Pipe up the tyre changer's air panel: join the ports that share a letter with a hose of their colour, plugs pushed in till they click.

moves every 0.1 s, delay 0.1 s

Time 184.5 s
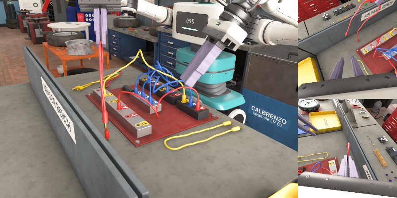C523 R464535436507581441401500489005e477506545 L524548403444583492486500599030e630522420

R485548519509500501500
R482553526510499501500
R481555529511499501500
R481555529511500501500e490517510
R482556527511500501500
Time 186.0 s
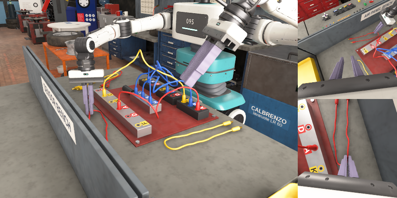C523 R441607470503598480401500489005e468534552 L524548403444583492486500599030e630523420

hold
hold
hold
R500500500500500500520
hold
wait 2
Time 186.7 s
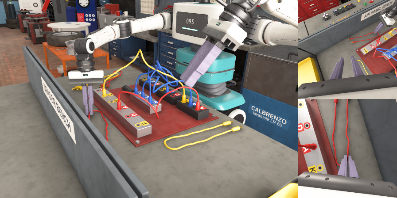C523 R441608471503598480401500489007e468535553 L524548403444583492486500599030e630523420

hold
hold
R500496500 L496501502500503497505
R500490501 L489503505501508493500
R499480503500500500505 L481507508501513487500
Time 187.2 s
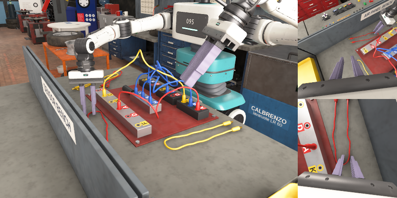C523 R441606471502598480401500489025e468534553 L523549404446584494490500599030e625521418

R499470505 L476512510499517482500
R498462512499501500500 L474514511498519480500
R496461523497504500500 L474517509497520480500
R494467536495507499500 L475519508495520481500
R492475548493508499500e480489566 L477520508493520481500
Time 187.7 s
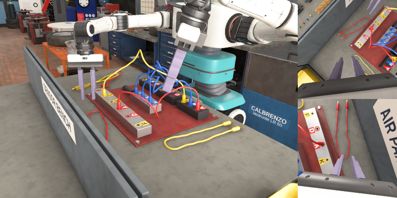C523 R439589478501597477400499493030e460526569 L510556409479598506524500597035e592513415

R490481555493509499500e486492574 L478521507492520481500
R490484558493509499500e493497571 L478522505490521482500
R490485558493509499500e501501571 L477522504489521483500
R490485558494509500500e507501566 L477522503488520484500
R490485557494509500500e513501563 L478522502486520485500
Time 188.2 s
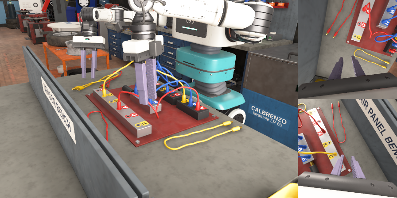C523 R434579508496593464401499510030e458524608 L497568412513599491560500580035e560511425

R490486558493509500500e519499561 L477522501485521487500
R490488558493509500500 L476523501484521488500
R489489558494509501500 L476522501483520488500e467509529
R489490557494509501500 L475522501482520490500e470510528
R489492557494508501500 L474522501482521491500e476513526
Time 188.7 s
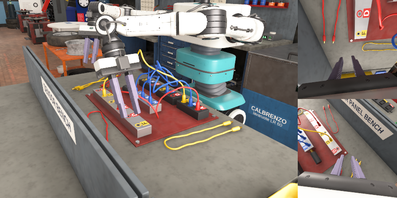C523 R428571540486588454404500527030e472525640 L485580412527585455586500552035e540516441

R490494551495507502500 L474522501482521492500
R492496542496507502500 L474520501482520494500
R494498530497505501500 L476518501483518496500
R496499519498503500500 L480515501486515498500
R498500510 L485511501490511499500
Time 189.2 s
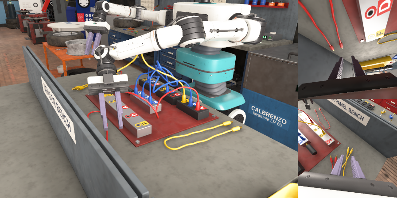C523 R424569562478583448408500538030e486526654 L472590413516563424598499520035e532524451

R499500503 L491507501494507500500
L495504501497503500500
L498502501499501500500
hold
hold
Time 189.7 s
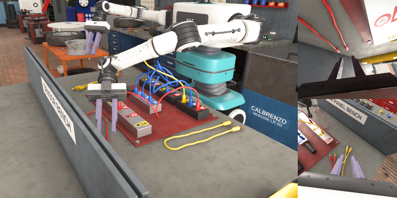C523 R424569565478583448408500539030e487526655 L468594414507554416600500508035e530527454

hold
hold
L500504499501501500500
L501510499502502500500
L501516499503503500500
L500520500504504500500
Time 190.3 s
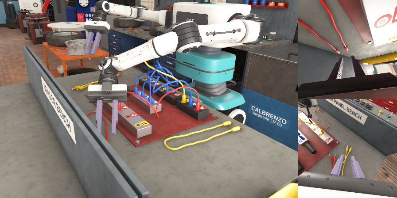C523 R424569564478583448408500539030e487526655 L468597413505556417600500506035e531528452

L500522500504504500500
L501521499504504500500
L500515499503503500500
L500508500502502500465
L500504501e500498500
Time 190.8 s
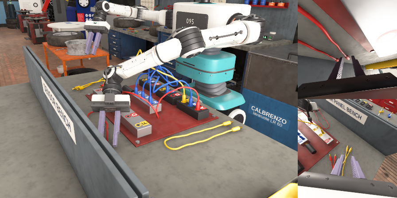C523 R424569564478583448408500539030e487526655 L468606413500561421600500500035e533531449

hold
hold
hold
hold
L501499499501500500500
L501486500503500500500
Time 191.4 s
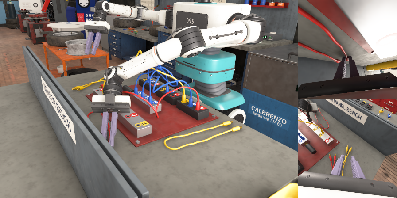C523 R424569565478583448408500539030e487526655 L468607413499561421600500499013e533530449

L500473501507500500500
L501470504516501499500
L502474507524502499500
L502476509527503499500
L502476511527503499500
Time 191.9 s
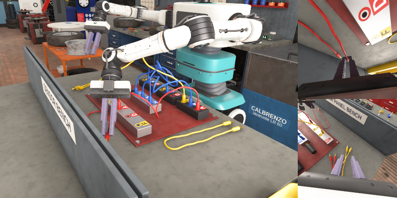C523 R424569564478583448408500539030e487526655 L468594415498581441600500497013e541519438

L503475513527503499500
L504475515527503498500
L506476518527503498500
L509478521527503497500
L512482525527503497500e500498499
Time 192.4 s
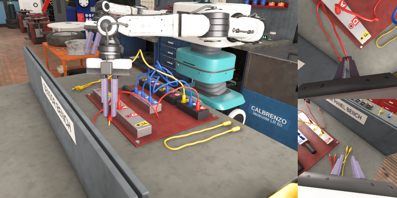C523 R424569564478583448408500539030e487526655 L471581424499599489600500490013e547516434

L513487529527503497500
L514494531527503496500
L514503532528503496500
R500500500 L513512531527503496500
L511519529525502496500
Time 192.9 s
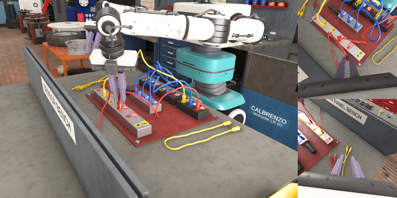C523 R424569565478583448408500539030e487526655 L478577440506592539599501485013e546523433

L507524524519502496500
L504526517511501497500
L502520511505501499500
L501512506
L500505502
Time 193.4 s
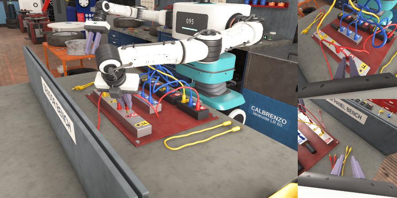C523 R424569565478583448408500539030e487526655 L481589450511578561598500482013e544533436

L500502500
hold
hold
hold
L500501500500499501500
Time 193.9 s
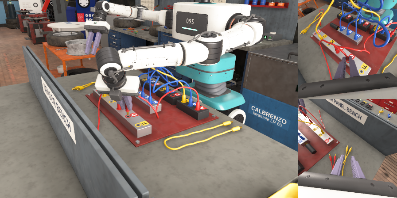C523 R424569565478583448408500539030e487526655 L481589450511579561598500482013e544533436

L501502500501499502500
L501505500
L500508500
L499510500
L500512500
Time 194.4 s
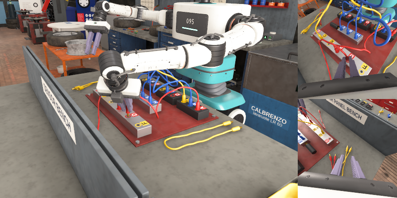C523 R424569565478583448408500539030e487526655 L481592450509578562598502483013e545535435

L500516499498500500500
L501519499497500499500
L502520499
L502522498497500498500
L502520498
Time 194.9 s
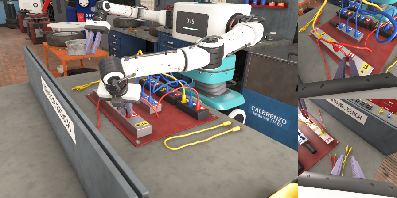C523 R424568565478583448408500539030e487526655 L481595450509578561598502483013e544537436

L502518498
L501509498498500500500
L499499499499500500500e505496496
L499497499e501494498
L499497499500500501500
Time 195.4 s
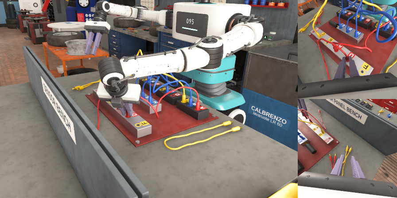C523 R424569565478583448408500539030e487526655 L481595451510578561598501482013e545536435

hold
hold
L499497499500500500512
hold
hold
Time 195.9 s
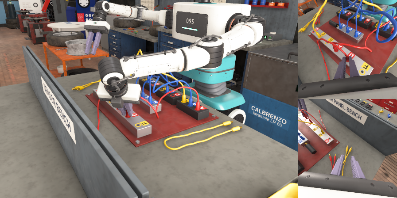C523 R424569565478583448408500539030e487526655 L481595451510578561598501482013e544536436

L499497499500500501500
hold
hold
L500499499
L500495497
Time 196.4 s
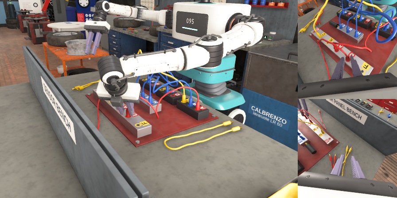C523 R424569565478583448408500539030e487526655 L481595450510578561598502482025e544535435

L499488494500500500510
L498478487499500500500
L497470481496500500500
L495468476487500501500
L492471473478499502500
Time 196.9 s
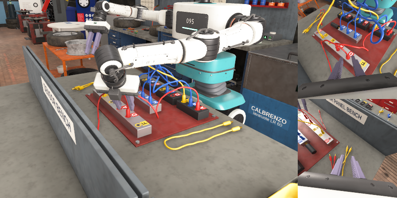C523 R424569565478583448408500539030e487526655 L480584443509581558598501483035e541527438

L486483473473499504500
L480498475472499505500
L477507477472499504500e500484504
L477509478471499504500
L479510478471500505500
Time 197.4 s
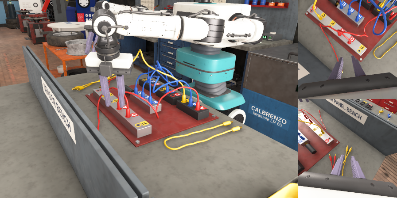C523 R424569565478583448408500539030e487526655 L471580429502599510599499484035e542517438

L480512479472500505500
L482514480472499505500
L483515482472499505500
L486517484472499505500
L489518486472500504500
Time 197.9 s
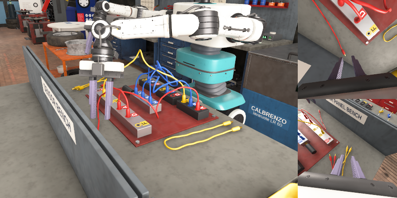C523 R424569565478583448408500539030e487526655 L461587419494590458599500486035e538517442

L491518487472500504500
L492517489474499504500
L495515493478499503500
L497511495482499502500
L498507497488500502500
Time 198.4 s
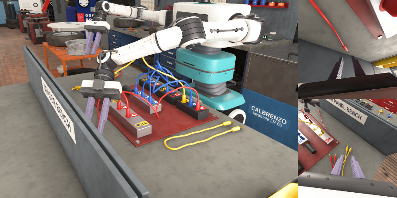C523 R424569565478583448408500539030e487526655 L457596413490561421599500487035e530527453

L499504498493500501500
Le500507501
hold
hold
hold
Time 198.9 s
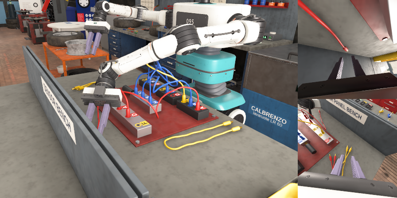C523 R424569565478583448408500539030e487526655 L456597412489553416599500487035e530530454

hold
L500506504
L500511509
L500517510
L500519508
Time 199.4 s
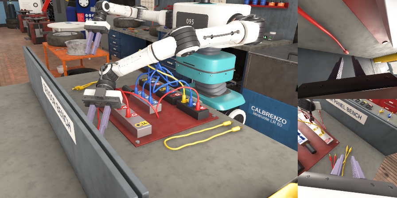C523 R424569565478583448408500539030e487526655 L456602415489553416599500487035e529533456

L500517504
L500511501500500501465
hold
hold
L500501500
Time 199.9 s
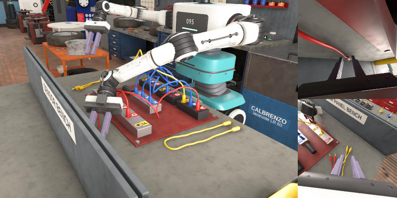C523 R424569565478583448408500539030e487526655 L456607416489553416599500487034e528536458

hold
hold
L500498500
L500482501504500499500
L500463501509499499500
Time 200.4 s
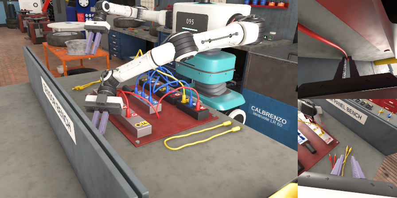C523 R424569565478583448408500539030e487526655 L456606416489554416599500487013e529536458

L500452502518499498500
L501450504526500496500e514458478
L501448506529500496500
L501450507528500497500
L501463505521500498500
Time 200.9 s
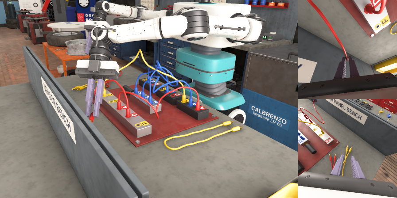C523 R424569565478583448408500539030e487526655 L457577419494586449599500488013e536514447

L500476503514500498500
L499489502507500499500
L500497501
hold
hold
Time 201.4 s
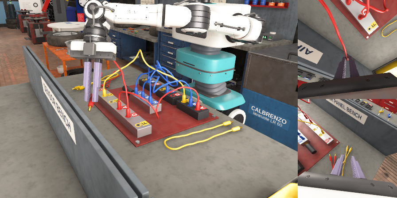C523 R424569565478583448408500539030e487526655 L457570420495592461599501488013e535512448

hold
hold
hold
B499500500
B492500500
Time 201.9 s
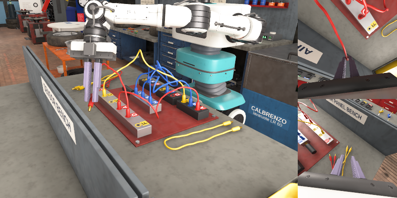C523 R424569565478583448408500539030e487526655 L457571420495592461599500488013e535512448

B479500500
B463500500
B453500500
B450500500
B456500500
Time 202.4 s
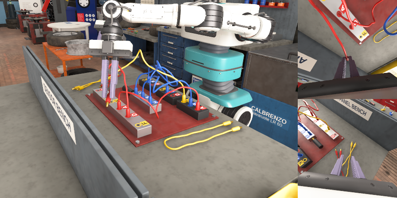C523 R441568575478583448408500539030e504526666 L473570431495592461599501488013e552512458

B468500501
B485500501
hold
hold
R499501500500500500500
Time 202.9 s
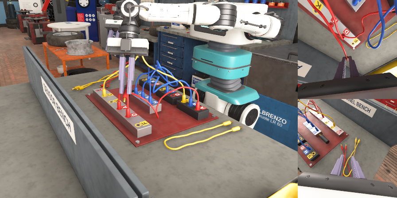C523 R448569579478583448408500539030e511526670 L481571435495592461599501488013e560512463

hold
hold
hold
L502489501499497500500
L506475503499493500500
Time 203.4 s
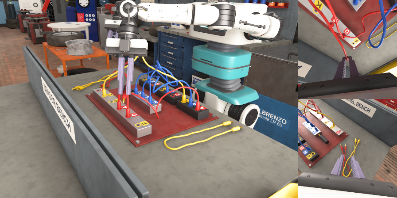C523 R447569579478583448408500539030e511526670 L481569435496592461599500490013e559512463

L512460507498489500500
L518451511498485499500
L524449516499483499500
L530453520501483500500
L536459524503484500500e517471495
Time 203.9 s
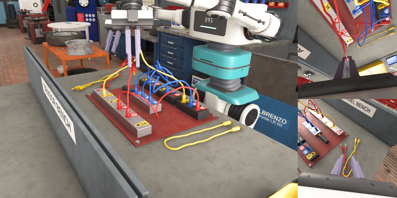C523 R447569579478583448408500539030e511526670 L492544442506591459599501516013e561500467

L541466528504483500500e524465494
L545473532506483501500e530462492
L547479535508483502500e535466489
L548486537510483503500e537476483
L547493539512483504500e538486477
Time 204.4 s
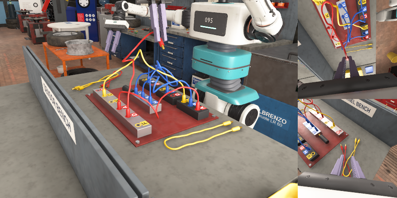C523 R447569579478583448408500539030e511526670 L515530460513595472589502546013e578482461

L546500540513483506500e540494473
L545506542514483508500e543499473
L542514543514483509500e545504473
L537521543515483511500e546510473
L529532540516483514500e545518472
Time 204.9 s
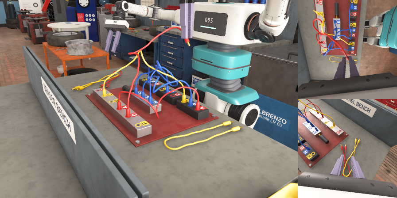C523 R447569579478582448408500539030e511526670 L538535481500600497570502572013e602482446

L519540537516484516500e542523474
L506547530514485516500e534526478
L494552523513487516500e524528482
L484554516511489515500
L479554512508492513500
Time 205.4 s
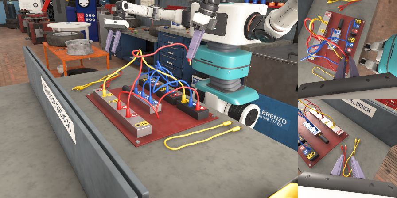C523 R447569579478582448408500539030e511526670 L540560495470594516548501588013e617495435

L478555510506493512500
L479553509506493511500
L482546509505495509500e483523495
L486537507503497507500e483519497
L491524505
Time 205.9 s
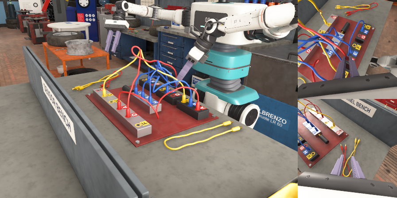C523 R447569579478583448408500539030e511526670 L529586500452586519538500593013e609507432

L496514503501500501500
hold
L500502500
hold
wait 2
L499502499500500501500
